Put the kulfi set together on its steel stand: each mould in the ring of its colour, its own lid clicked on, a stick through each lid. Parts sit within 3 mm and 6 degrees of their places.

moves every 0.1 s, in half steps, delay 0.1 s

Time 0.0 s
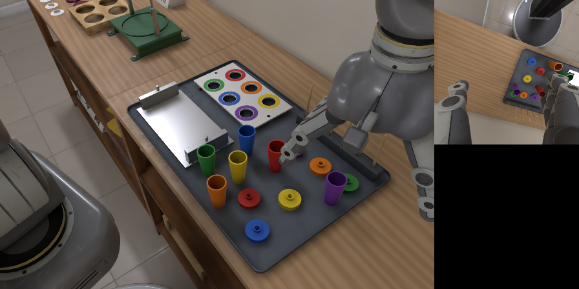C546 R536591327500600500423500564152t500408676i530590678m500590678r470590678e445491307

hold
R495504517500506500500
R488508540500518500500
R482514569500530500500
R476518591500538500500
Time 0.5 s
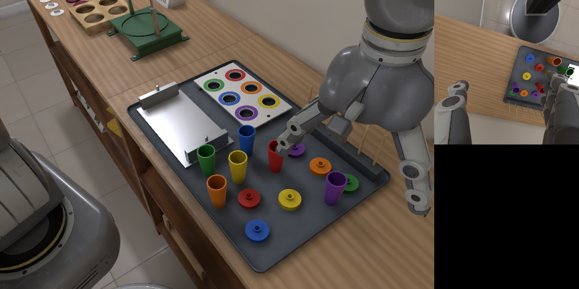C546 R535592333500600500430500571152t500408676i530590678m500590678r470590678e445491308

R472520598501542498500
R474520599501542498500
R473522601501540498500
R473522601503540500500
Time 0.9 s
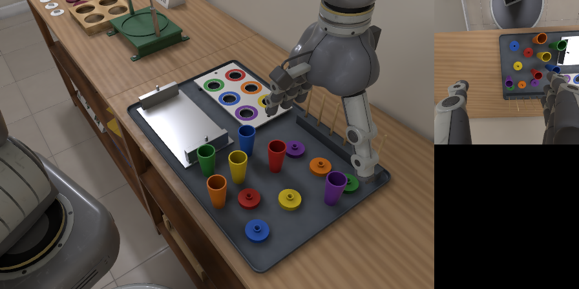C546 R529597355501600500455500590152t500408676i530590678m500590678r470590678e446491313

R473520601503538500500
R473520601503538500500
R474522599503538500500
R474522599501536498500e540516527
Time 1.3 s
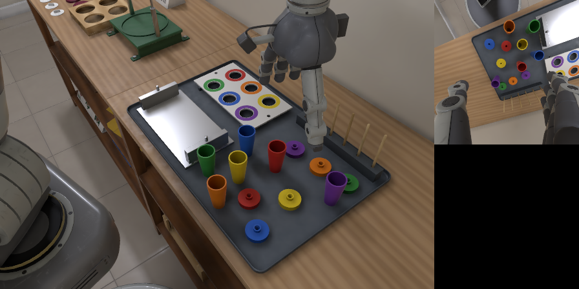C546 R523602378501600500484500599152t500408676i530590678m500590678r470590678e452492319

R473520601501536498500e540518533
R473520601503538500500
R473522601503540500500
R474520599503540500500
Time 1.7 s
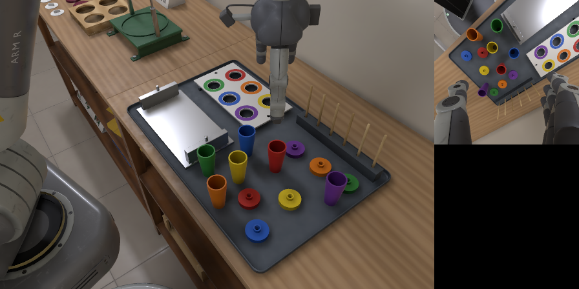C546 R518606400501600500513500599152t500408676i530590678m500590678r470590678e461496327

R474520599503540500500
R474520599503540500500
R474520599501540498500
R474520599501540498500
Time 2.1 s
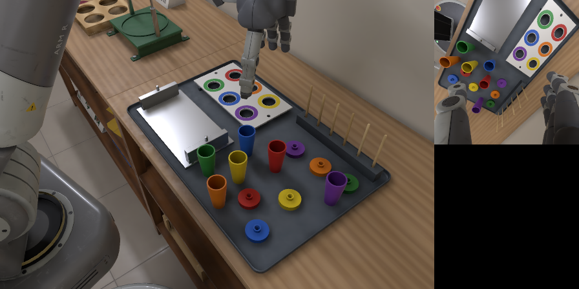C546 R512611423501600500544499590152t500408676i530590678m500590678r470590678e468502340

R474522599504540498500
R473522601504542498500
R474530594503542500500e510544570
R476546588503540500500e512550569
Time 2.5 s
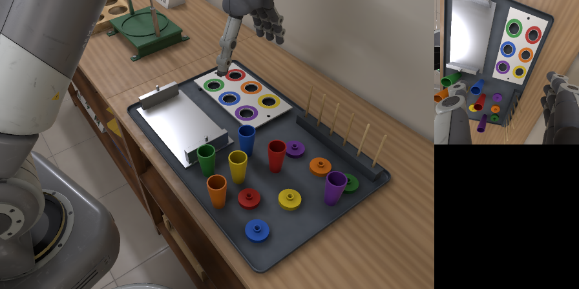C546 R506616445502600501570498571152t500408676i530590678m500590678r470590678e470510357

R482566572503532500500e510552562
R486584552501516498500e512552553
R494598532501506498500
R498602514
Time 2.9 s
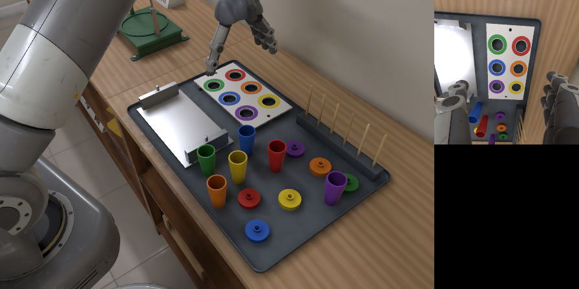C546 R502632460502600500582499557152t500408676i530590678m500590678r470590678e473522372

R500590503
R501570498
R501542498
R501516498
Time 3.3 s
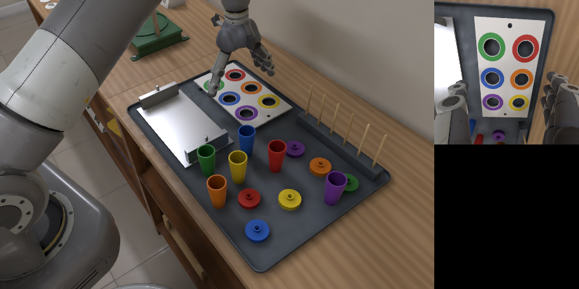C546 R502650461502600500583498556152t500408676i530590678m500590678r470590678e476532378

hold
hold
hold
hold
hold
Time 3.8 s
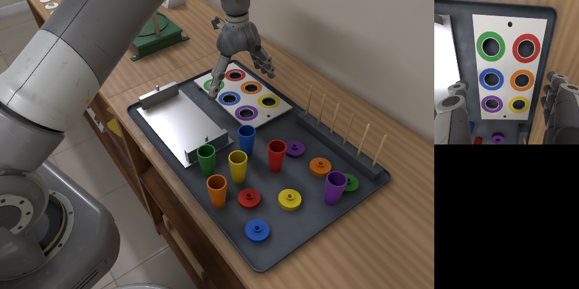C546 R502651461502600501583498556152t500408676i530590678m500590678r470590678e477532378

R500520497
R500538497
R501540498
R500530500
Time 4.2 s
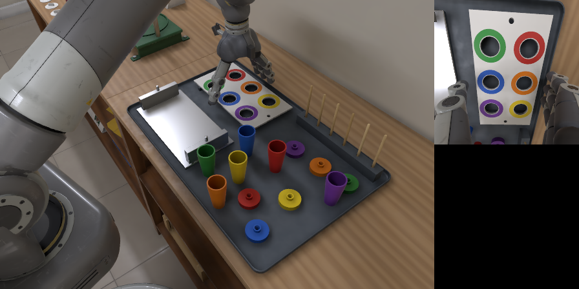C546 R502657461502600501583498556152t500408676i530590678m500590678r470590678e478534379

R498524499
R500518500
hold
hold
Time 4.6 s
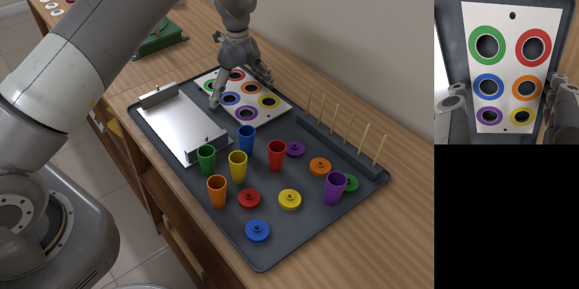C546 R502662460502600501583498556152t500408676i530590678m500590678r470590678e478537381

hold
hold
Rt500504500i500496500m500496500r500496500
Rt500505500i500495500m500495500r500495500
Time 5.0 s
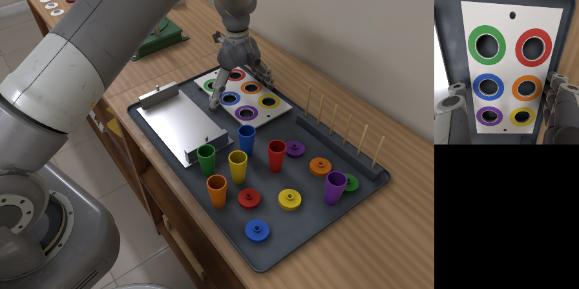C546 R502661460502600501583498556152t500408676i530590678m500590678r470590678e478537381

hold
Rt500504500i500496500m500496500r500496500
Rt500503500i500496500m500496500r500496500
R500500500t500499500i500496500m500496500r500496500
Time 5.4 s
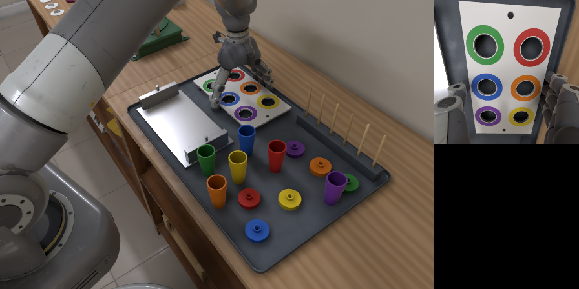C546 R502661460502600501583498556148t500413676i530584678m500584678r470584678e478537381

Rt500502501i500500501m500500501r500500501
Rt500508503i500499501m500499501r500499501
Rt500514505i500497502m500497502r500497502
Rt500513504i500494502m500494502r500494502
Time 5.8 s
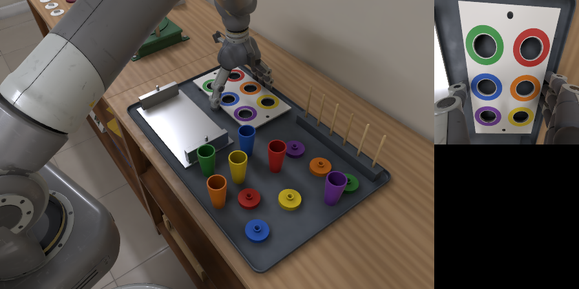C546 R502661460502600501583498556147t500413677i530584679m500584679r470584679e478537381

Rt500511503i500493502m500493502r500492502
Ri500492502m500492502
hold
hold
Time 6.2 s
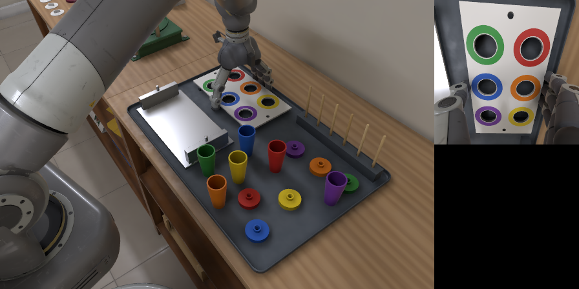C546 R502661461502600501583498556146t500414677i530583679m500583679r470583679e478537381

R500488500i500494501m500494501r500494501
R500472500
R498452499e497474482
R495438496
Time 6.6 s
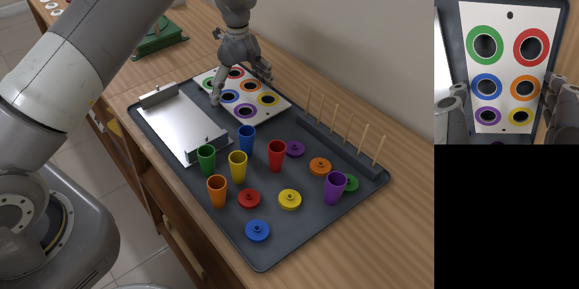C546 R502658460502600501583498556146t500414677i530583679m500583679r470583678e478536380

R482438487
R466448478
R452470466
R445488460500500500500
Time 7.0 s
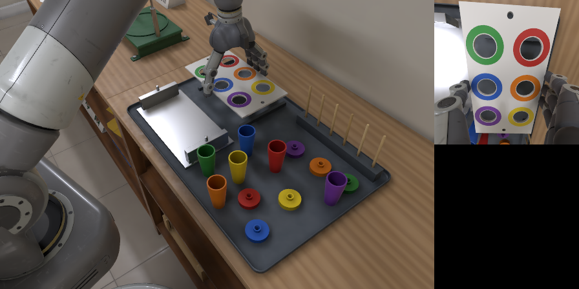C546 R497645457502600501583497556146t500414677i530583678m500583678r470583678e475527375

R441498459
R439498457
R439498457
R441498459e480470477
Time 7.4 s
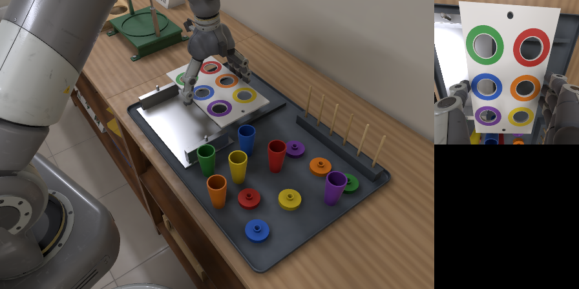C546 R484645447503600502583497556146t500414677i530583678m500583678r470583678e469517369

R439498460e482474479
R441500459
R441500459
R442502460
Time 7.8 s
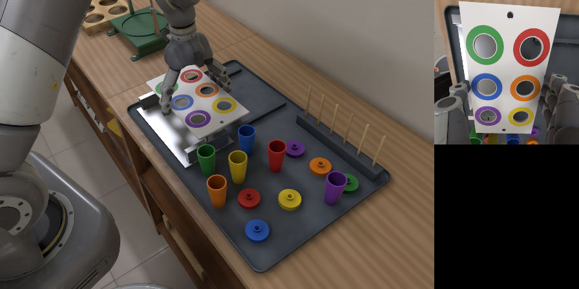C546 R470645438503600502583497556146t500414677i530583678m500583678r470583678e464510365

R455508469
R472510478
R486508488
hold
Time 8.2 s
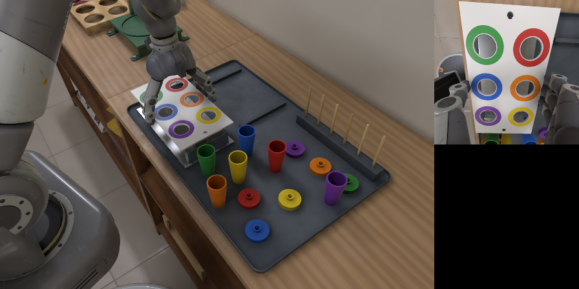C546 R461647432503600501583497556146t500414677i530583678m500583678r470583678e459506363

hold
hold
R500498500
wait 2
R503504503
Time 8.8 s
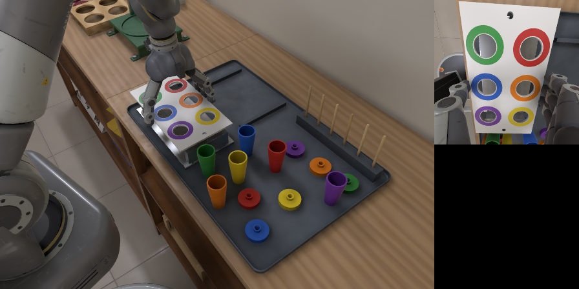C546 R461647432502600501583497556146t500414677i530583678m500583678r470583678e459506363

R505512504499498502500
R503516503
R502518501
R500516500
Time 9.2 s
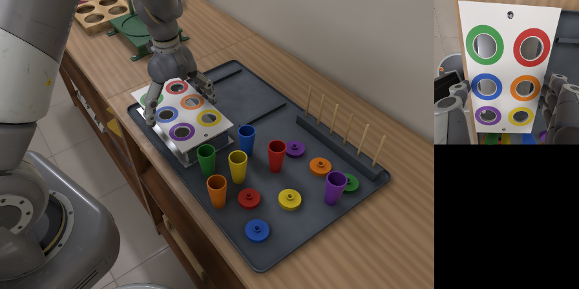C546 R462649433502600501582498557146t500414677i530583678m500583678r470583678e460508365

R500514500
R500508500
R500502500
hold
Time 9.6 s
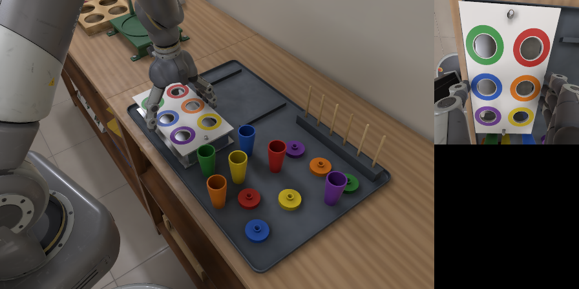C546 R462652433502600500582498557146t500414677i530583678m500583678r470583678e461510367

hold
Rt500505501i500497501m500497501r500497501
Rt500501500i500500501m500500501r500500501
R498502499t500499500i500502500m500502500r500502500
Rt500497500i500503500m500503500r500503500
Rt500496501i500503500m500503500r500503500
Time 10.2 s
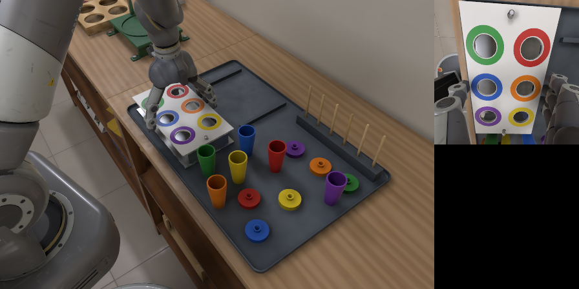C546 R462653433502600501582498557149t500412676i530585678m500585678r470585678e461510367

Rt500496500i500505500m500505500r500505500
hold
hold
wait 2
R501496498t500499500
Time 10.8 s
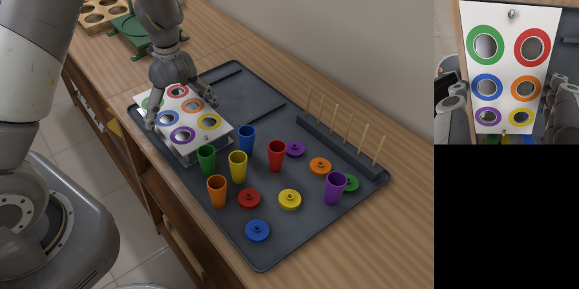C546 R461653433502600501582498557152t500408676i530590678m500590678r470590678e461510367

R501488498e505490497
R500476500e506476500
R502464501e502464501
R500454500e500458497
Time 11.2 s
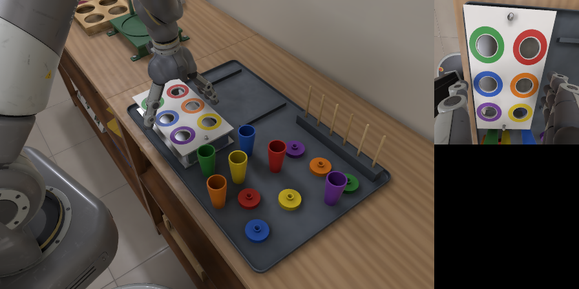C546 R462649433502600501582498557152t500407676i530590678m500590678r470590678e462507366

R500448500e498454493
R500454500e497458497
R500460500e500462500
R500462500e500462500
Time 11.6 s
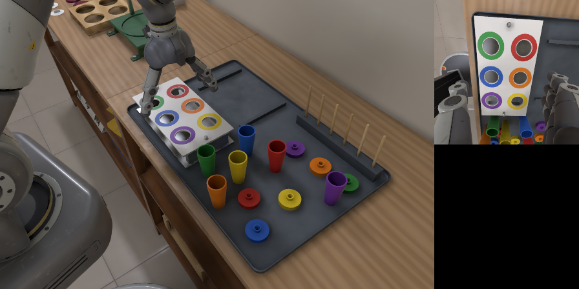C546 R462638433502600501582498557152t500407676i530590678m500590678r470590678e461497365

R500464500e500462503
R498462499e500462503
R500462500e500460500
R500460500e500462500
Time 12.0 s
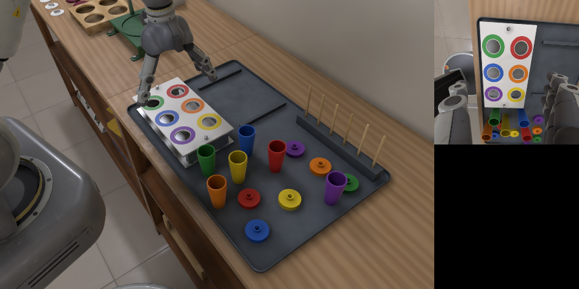C546 R462631433502600501582498557152t500407676i530590678m500590678r470590678e461488365

R500462500e500462500
R500464500e502462501
R500462500e502460501
R500458500e500458500
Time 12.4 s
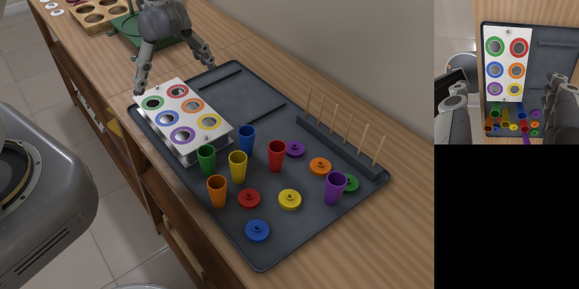C546 R462621433502600501582498557152t500407676i530590678m500590678r470590678e461480366

R500460500e500460500
R500468500e502464504
R500480500e503474505
Re502488504
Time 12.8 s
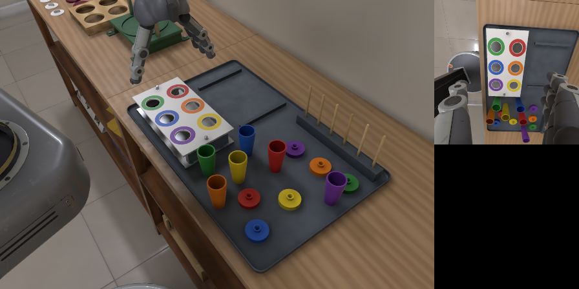C546 R462613433502600501582498557152t500407676i530590678m500590678r470590678e461471366

hold
hold
hold
hold
R500496500t500505500i500495500m500495500r500495500
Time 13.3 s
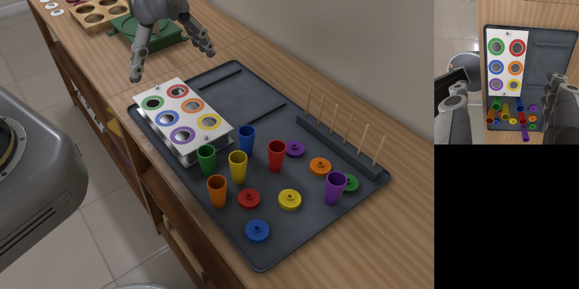C546 R462613433502600501582498557152t500407676i530590678m500590678r470590678e462470367

R500492500t500512500i500488500m500488500r500488500
R500488500
R500486497t500509499i500490499m500490499r500490499
R505492488t500507499i500490499m500490499r500490499
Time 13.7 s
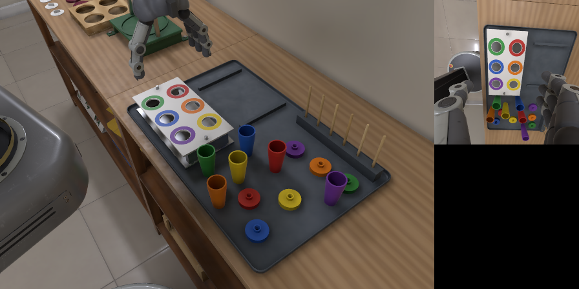C546 R462611433502600501582498557137t500418677i530579679m500579679r470579679e461469366

R510500477t500507499i500489499m500489499r500489499
R514506472500498500500t500507499i500488500m500488500r500488500
R515512468500494500500t500507499i500488500m500488500r500487500
R514514469502490501500t500508499i500487500m500487500r500487500
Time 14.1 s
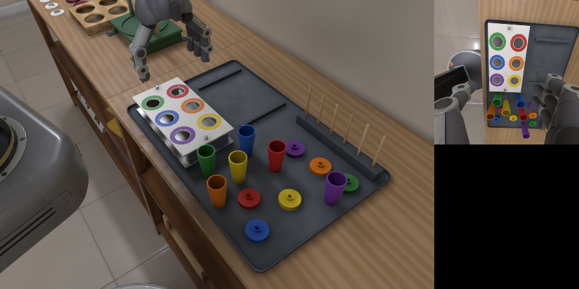C546 R464611428502600501581498558117t500426676i530566678m500566678r470566678e461467363

R512516471501486498500t500508500i500488500m500488500r500487500
R514516472501484498500t500509500i500488500m500488500r500487500
R512516471501486498500t500510500i500488500m500488500r500487500
R512516471500486500500t500511500i500488500m500488500r500488500
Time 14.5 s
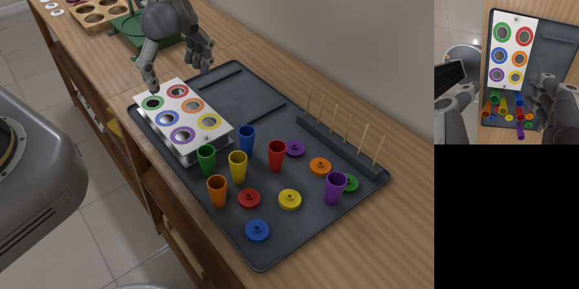C546 R467615421502600502575497566094t500434676i530551678m500551678r470550678e463467360

R512518471500486500500t500511500i500488500m500488500r500489500
R514518472501486498500t500511500i500495500m500495500r500495500
R514518472501486498500t500511500i500495500m500495500r500496500
R511516472501484498500t500512500
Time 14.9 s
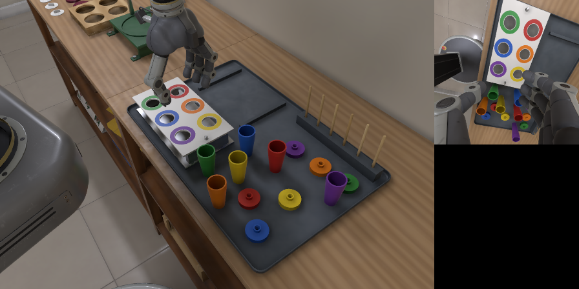C546 R470619415502600503567496574070t500446676i530540678m500540678r470539678e465467358

R511516472501484498500t500512500
R512516474501486498500t500502500i500498500r500498500
R512518471500486500500t500504500i500496500m500496500r500496500
R512518474501486498500t500501500i500500501m500500501r500500501
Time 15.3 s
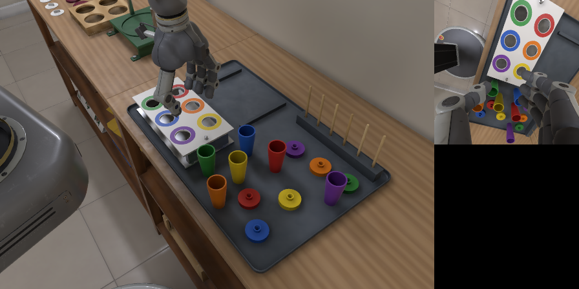C546 R472623409503600504558495582059t500456676i530537678m500538678r470537678e467468357

R512518474501486498500t500506500i500498500m500498500r500499500
R511518472501486498500t500503500i500502500m500501500r500502500
R514518472501486498500t500503500
R514518472500484500500m500501500
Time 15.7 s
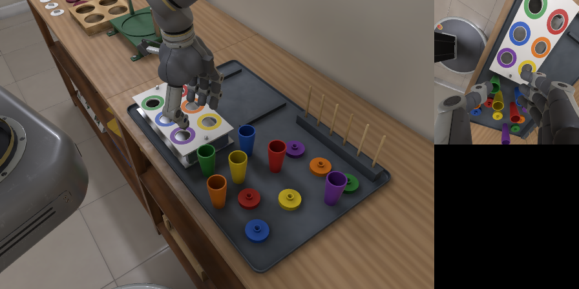C546 R475627403503600506548493588054t500459676i530537678m500536678r470537678e469469356

R511518472500484500500e517508493
R511518472501486498500e511508496
R512520474501488498500
R512520474501492498500
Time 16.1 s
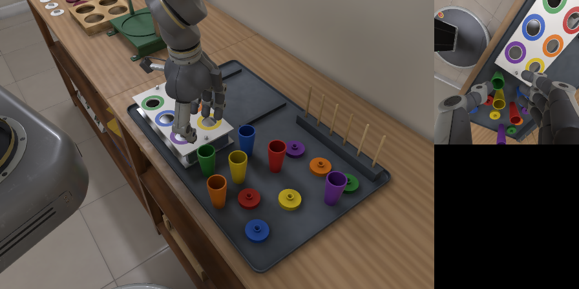C546 R478631397503600507538493592054t500460676i530538678m500537678r470538678e472470355

R512520474
R510520477
R507520483
R505516491
